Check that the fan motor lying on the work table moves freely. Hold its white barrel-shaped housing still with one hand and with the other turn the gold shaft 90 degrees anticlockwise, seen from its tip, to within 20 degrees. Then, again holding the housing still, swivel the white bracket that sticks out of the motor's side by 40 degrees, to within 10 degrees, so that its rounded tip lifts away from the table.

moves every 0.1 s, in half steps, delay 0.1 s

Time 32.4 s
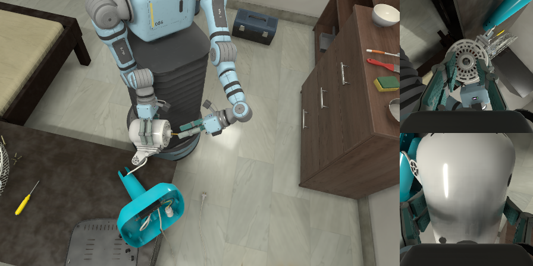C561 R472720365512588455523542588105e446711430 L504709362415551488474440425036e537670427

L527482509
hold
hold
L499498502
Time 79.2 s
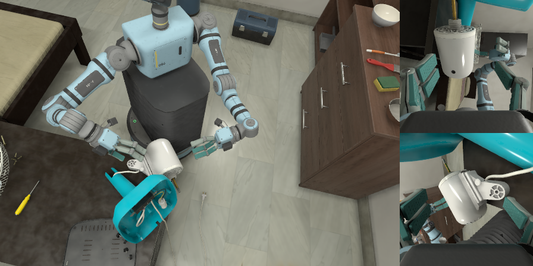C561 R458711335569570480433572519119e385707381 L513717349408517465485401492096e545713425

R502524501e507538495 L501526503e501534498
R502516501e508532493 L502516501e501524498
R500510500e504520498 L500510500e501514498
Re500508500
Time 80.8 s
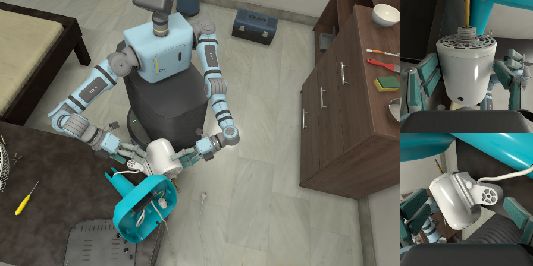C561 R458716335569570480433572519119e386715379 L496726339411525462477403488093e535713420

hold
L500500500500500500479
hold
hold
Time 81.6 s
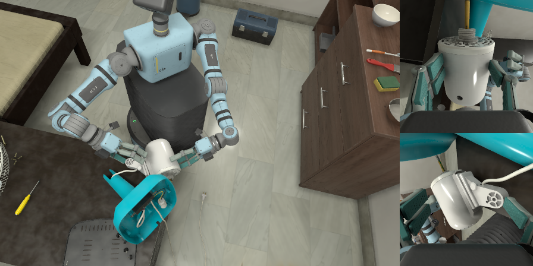C561 R458716335569570480433571519119e386715379 L496726339411525461478403488076e535713420

hold
R496514500501496498500
R490528501502492497500
R493538500502490497500
R502540501502492497500
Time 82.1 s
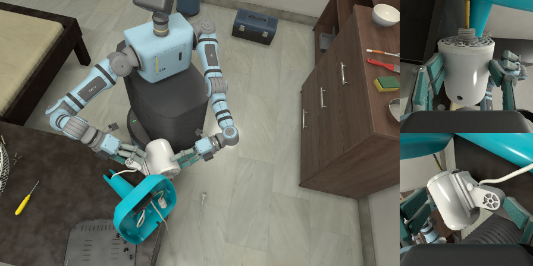C561 R457719336570569483433572518119e383713382 L496726339411525462478403489076e535712420

R522536501501494498500
R535522499
R527498497500500500500
R510480499
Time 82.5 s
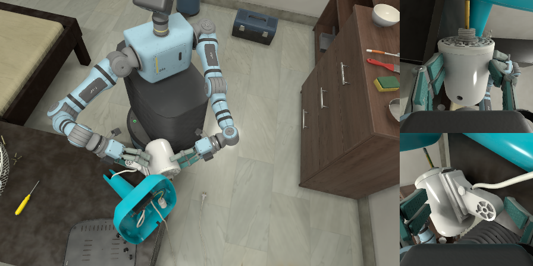C561 R461726336572568487433573515119e386719381 L496726339411525462478403489075e535712420

R498476499
R498478499
R500488500
R500496500
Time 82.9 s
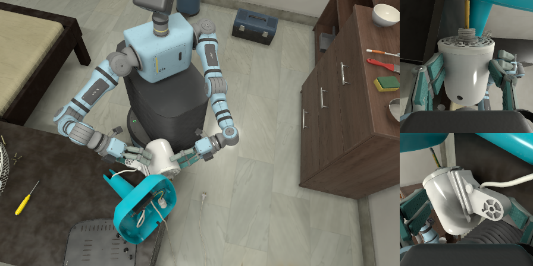C561 R462722336572568486433573516119e390720378 L496726339411525462478403489075e535713420

hold
hold
R499490497
R501480494502500501500
R502474492
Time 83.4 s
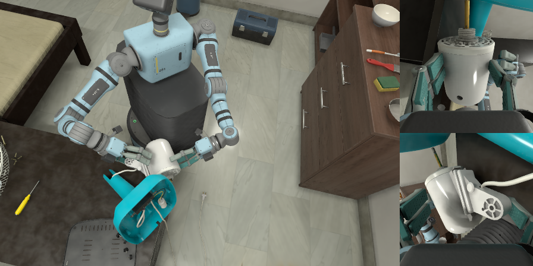C561 R462721336572568487433573516119e390720378 L496726339411525462478403489075e535713420

R503476490
R503482490
R505486491
hold
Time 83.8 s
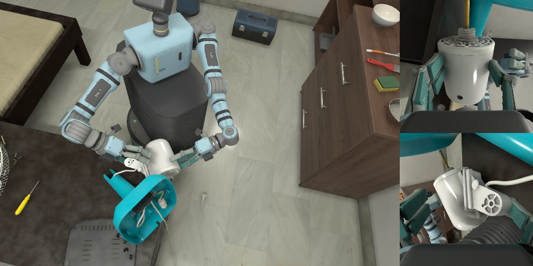C561 R463716334571569487433572516119e396720374 L496726339411525462478403488075e535713420

R504496498
hold
hold
R490504501
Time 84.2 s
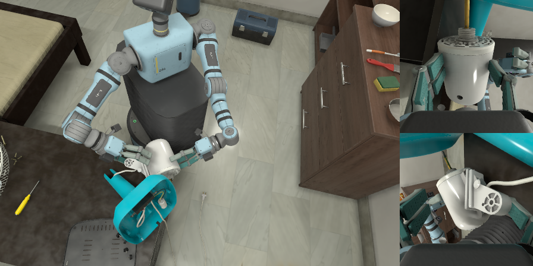C561 R463715334571569487433572516120e398720373 L496726339411525462478403488075e535713420

R477506503
R463500504
R458492506
R470492504
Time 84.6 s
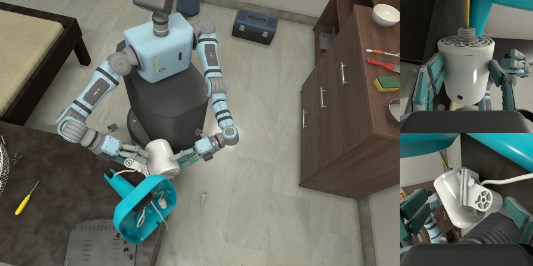C561 R459715334572569487433573516119e391717376 L496726339411525462478403488075e535712420

hold
hold
R500502500 L498506499
hold
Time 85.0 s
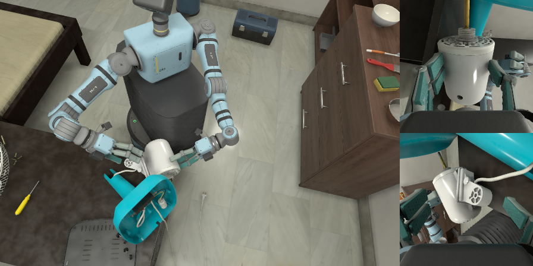C561 R455714335572569487433573516119e387714378 L496726339411525462478403488075e535713420

hold
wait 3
R501502498
hold
hold
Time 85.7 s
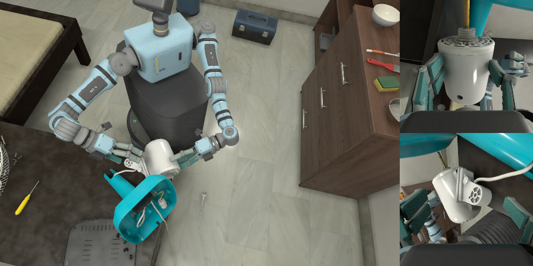C561 R455714335571569487433573516119e387714379 L496726339411525462478403488075e535712420

hold
L498506499501500498513
hold
hold
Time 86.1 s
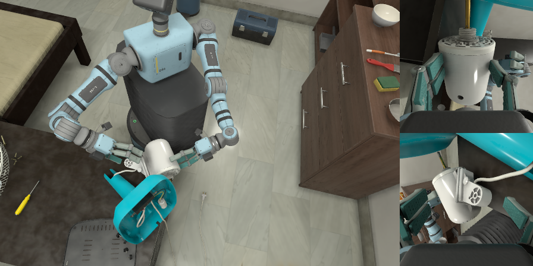C561 R455714335572569487433573516119e387714379 L496726339411525462477403488083e535712420

hold
L510496506
L529490514
L551486523
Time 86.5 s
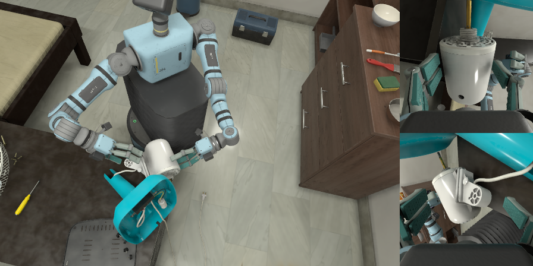C561 R455714335572569487433573516119e387714379 L497726340411526462477403488088e535713420

L571482534
L581480540
L584478542
R500500500 L566482534
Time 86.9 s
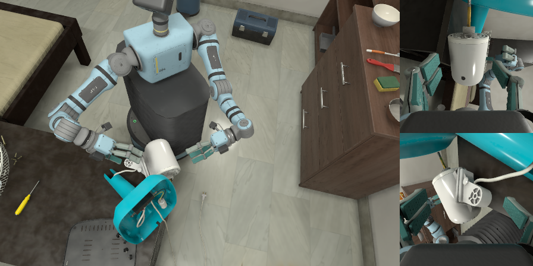C561 R455714335572569487433573516119e387714379 L513722347412526461477404488088e542720424

L530492515
hold
L499500502
hold
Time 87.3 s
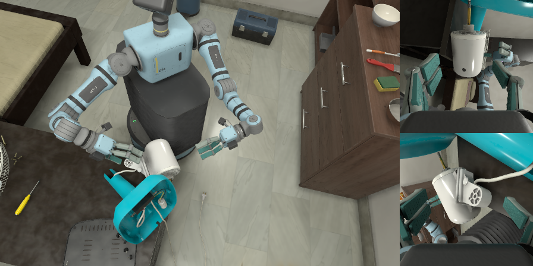C561 R455714335572569487433573516119e387714379 L519720350411526462477403488088e547720425

hold
R500498500 L500498500
R500494500 L500494500
R500486500e500486500 L500486500e500488500
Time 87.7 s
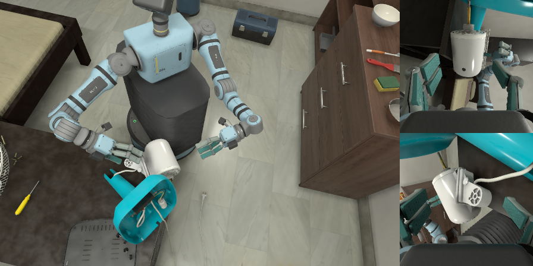C561 R455714335572569487433573516119e387714378 L519720350411526462477403488088e547720425

R500478500e496476502 L500478500e500478500
R500472500e496468502 L500472500e500472500
R502468501e499466502 L499468502e500468500
R502460501e499458502 L502460501e500462500
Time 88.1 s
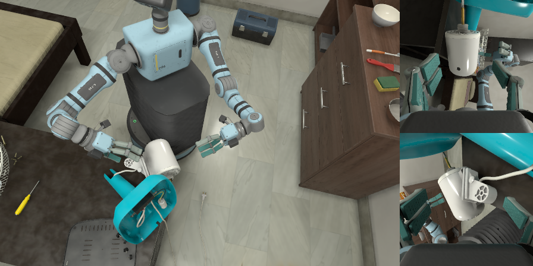C561 R455709334572569487433573516119e387710378 L519715350411526462477403488088e547716425

R500452500e501456498 L502454501e500456500
R500446500e506456494 L500448500e501452498
R500444500e508458493 L500444500e501452498
R500452500e504458498 L500450500e500454500
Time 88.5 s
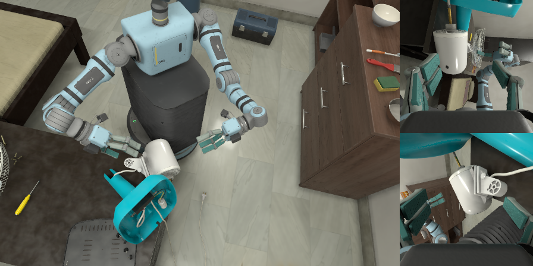C561 R455698335572569487433573516119e388701378 L519705350411526462477403488088e547707425

R500458500e500458500 L500458500e500458500
R502460501e499458502 L500460500e500462500
R500458500e499456502 L500458500e500460500
R500456500e500458500 L501456503e500458500
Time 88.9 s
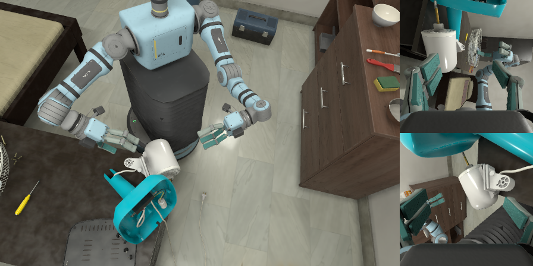C561 R455689335572569487433573516119e389692377 L519695350411526462477403488088e548697425

R500458500e499458502 L499458502e500460500
R502458501e499458502 L500458500e500458500
R500456500e500456500 L500456500e500456500
R500456500e499456502 L502456501e500458500
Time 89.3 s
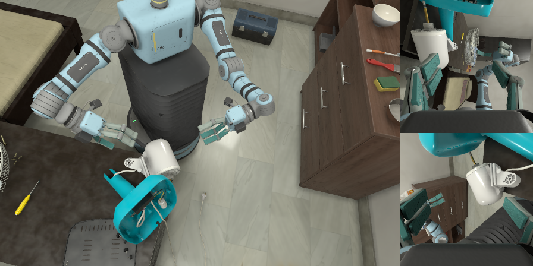C561 R455679335572569487433573516119e389683377 L519685350411526462477403488088e547688425

R500456500e500458500 L502456501e500458500
R502456501e500458500 L500456500e500458500
R502460501e496458502 L500460500e500460500
R500456500e499456502 L500458500e500458500
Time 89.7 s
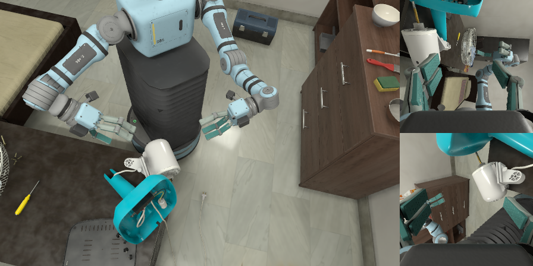C561 R455670335572569487433573516119e389674377 L519676350411526462477403488088e548678425

R499456502e499456502 L500458500e500458500
R500460500e497458501 L500460500e500460500
R500458500e499458502 L500458500e500458500
R500458500e499458502 L500458500e500460500
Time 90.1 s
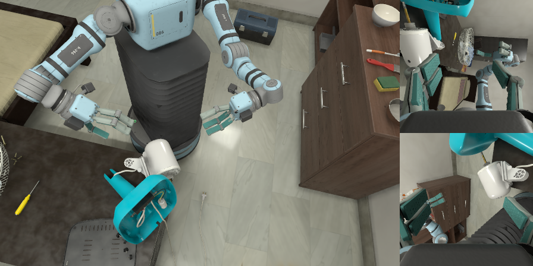C561 R455661334572569487433573516119e389664377 L519667350411526462477403488088e548669425

R500458500e500458500 L500456500e500460500
R502456501e501460498 L499456502e500460500
R502458501e499458502 L501458503e500460500
R500458500e499456502 L502458501e500458500
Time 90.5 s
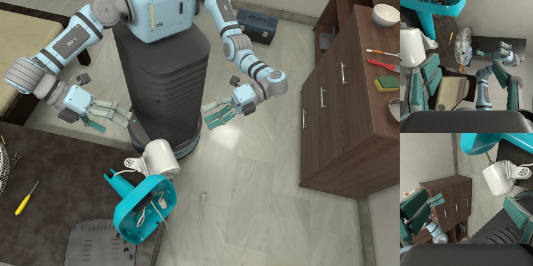C561 R455652335572569487433573516119e389655377 L519658350411526462477403488088e547660425

R499458502e499458502 L500458500e500458500
R500456500e500458500 L500456500e500458500
R500458500e500460500 L500458500e500460500
R500458500e499458502 L500460500e500460500
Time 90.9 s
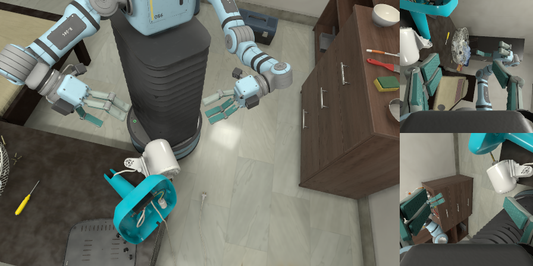C561 R455643334572569487433573516119e389646377 L519649350411526462477403488088e547651425

R502462501e496458502 L500462500e500462500
R502458501e500458500 L502458501e500458500
R500454500e500456500 L502456501e500458500
R500456500e499456502 L500456500e500458500
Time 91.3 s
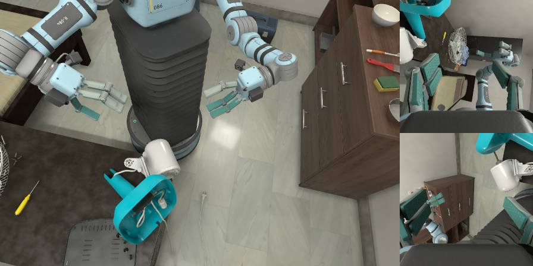C561 R455635335572569487433573516119e389637377 L519641350411526462477403488088e548642425

R499460502e495456504 L500460500e500460500
R499466502e493458505 L500466500e499464502
R500472500e492462507 L499472502e499468502
R500480500e495472504 L500480500e499478502
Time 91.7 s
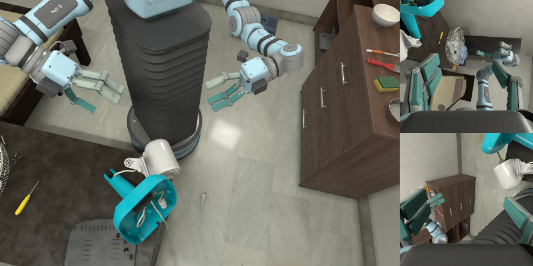C561 R455626335572569487433573516119e388628378 L519632350411526462477403488088e548633425

R500488500e497486501 L500488500e500488500
hold
hold
R502502501499500502500 L504500500
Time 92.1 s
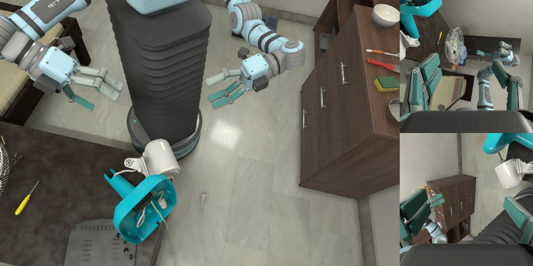C561 R455624334572569487433573516119e387624379 L519630350411526462477403488088e547630425

R505520499494498506500 L520502502500496500500
R512544495489494512500 L539508504501492498500
R518570492484492521500 L560516507502488497500
R524588491481490526500 L576522509503486495500
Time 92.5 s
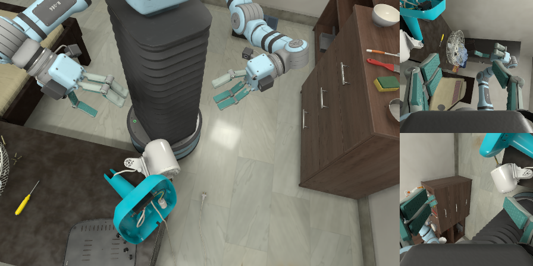C561 R457631334568572485428569510119e388626378 L525632350413527458477404487088e549631426

R526596492479490529500 L582526510503484495500
R526594492479490529500 L581524512503484495500
R525594493479490529500 L581522516504484493500
R525596493480490530500 L579522520504484493500
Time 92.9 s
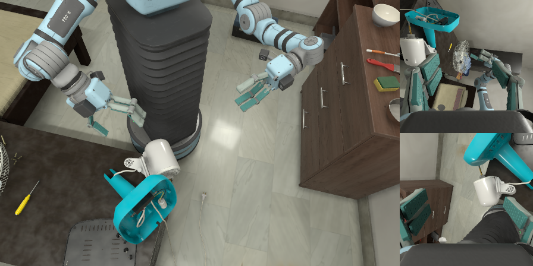C561 R462652331553582478416553494119e396639378 L542637353420531449475405482088e557634431

R525594496481490533500 L571520520504486493500
R529592498483490534500 L563518518505488496500
R531592502487490534500 L553514517505490496500
R534588506489490535500 L539510513502492497500
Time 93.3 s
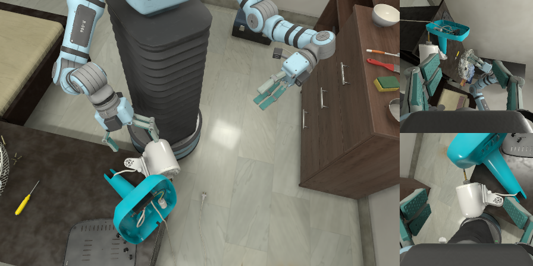C561 R468673330536589471407531481119e413656381 L557641357427536443473407476088e564635436

R533582510492490537500 L519504507
R535580516494490538500 L505500503501498498500
R534572517498492536500
R535570520500492537500
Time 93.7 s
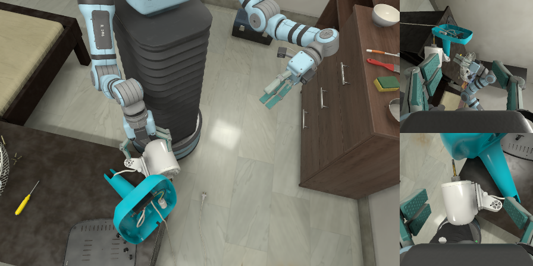C561 R475691332515594469404506472119e436668390 L561642358429538441472407474088e566636438

R537566524503492539500 L500500500
R538564526504492537500
R534554524504492533500
R530546520504492530500
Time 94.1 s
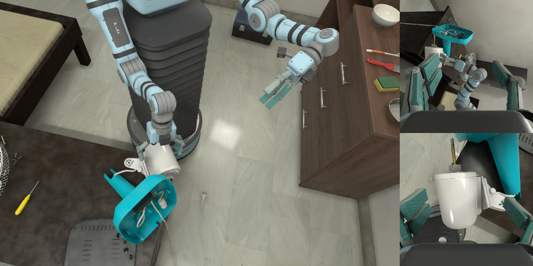C561 R483705337491596472408481466119e455670399 L561642358429538441472408474088e566636438

R525538517502494524500
R518528513502496517500
R509514508
R503504502499498502500
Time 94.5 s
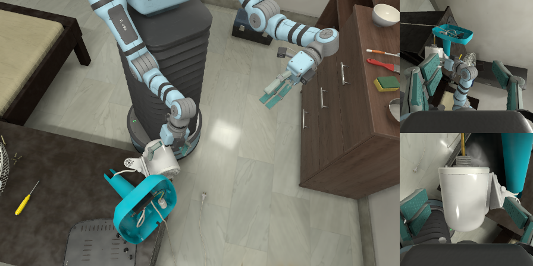C561 R488713340476594474413467462119e466668403 L561642358429538441472408474088e566636438

hold
hold
R500510500500500504500
R497522501497498510500
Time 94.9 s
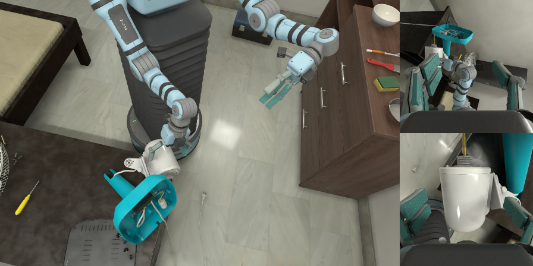C561 R488713340476593474414467462119e466668403 L561642358429538441472407474088e566635438

R494532499495498516500
R492538498493498519500
R489538498492498521500
R488534500493500517500
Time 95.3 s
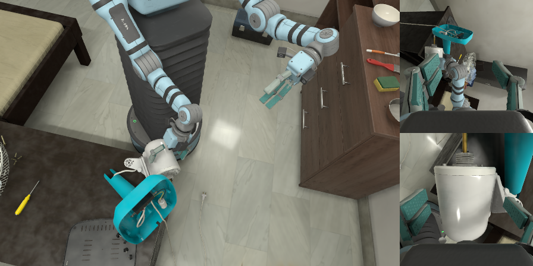C561 R486721340464588470420454462119e469666403 L561642358429538441472408474088e566635438

R489526498495500513500
R492518498497500510500
hold
hold
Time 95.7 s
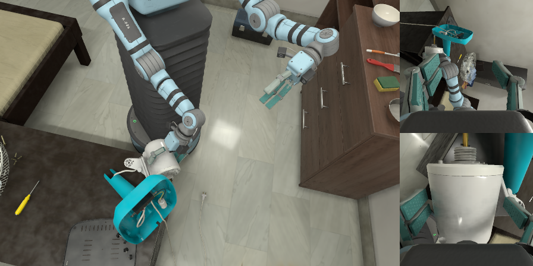C561 R484726339455583467424445464119e471664402 L561642358429538441472408474088e566636438

hold
hold
R495510497499500506495
R491518495497502510500
R491518495497502510500
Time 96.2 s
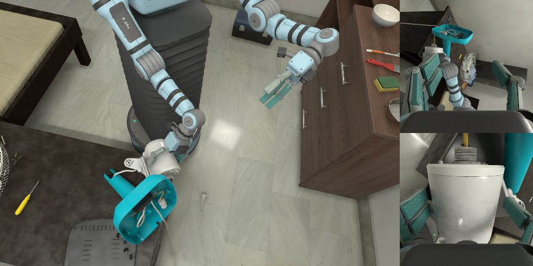C561 R484727339454582467425444464115e471663401 L561642358429538441472407474088e566635438

R493512496499500506500
R497506498
R500502500500500500500
hold
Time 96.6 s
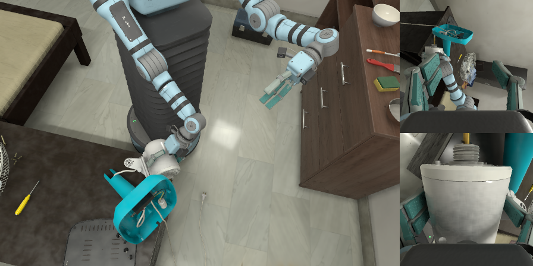C561 R482730338449579466428439466114e473659397 L561642358429538441472407474088e566635438

R500500500500500500460
R500500500500500500460
R500500500500500500460
R498498499500500500490
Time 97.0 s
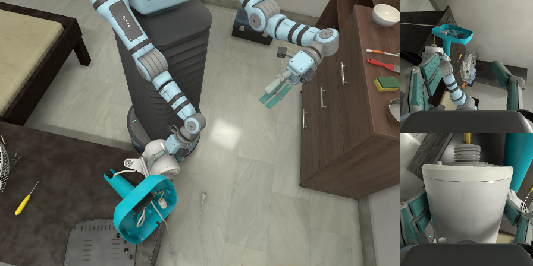C561 R482730338449579466428439466106e474659397 L561642358429538441472407474088e566635438

R498498499500500500490
R498500499500500500490
hold
hold
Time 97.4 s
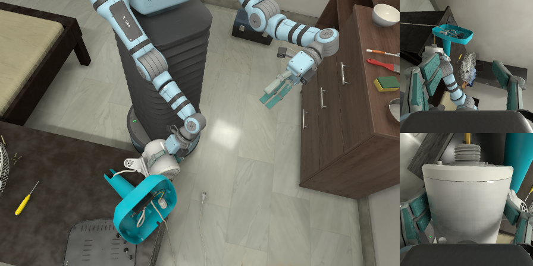C561 R482730338449579466428440466106e473659397 L561642358429538441472407474088e566635438

hold
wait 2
R498492503503496495500
R494482510506492490500
R487468518507490483500
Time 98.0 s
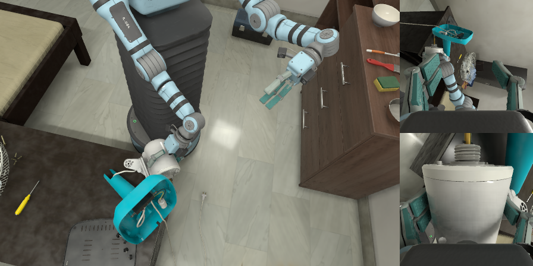C561 R482730339453582467427443463106e472661399 L561643358429538441472408474088e566635438

R483456525508488482500
R481456528508486482500
R480460527510486483500
R480466527508482486500
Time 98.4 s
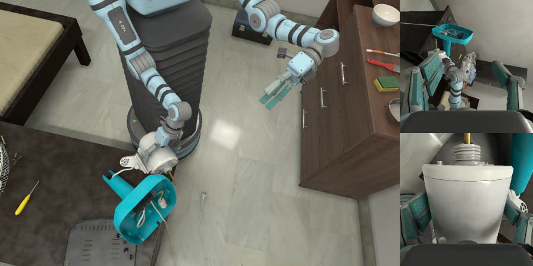C561 R479723344470591470424459450106e462673410 L561642358429538441472407474088e566635438

R477472528506478490500
R474478533506476494500
R472482537504472498500 L500498504
R473476540501472498500
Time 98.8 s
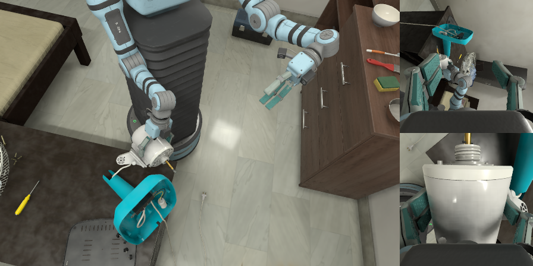C561 R474719351483595472431468434106e453678416 L561642358429538441472408474088e566635438

R469478538498472499500
R468486535497472501500
R467496534496472502500
R464496530495472504500
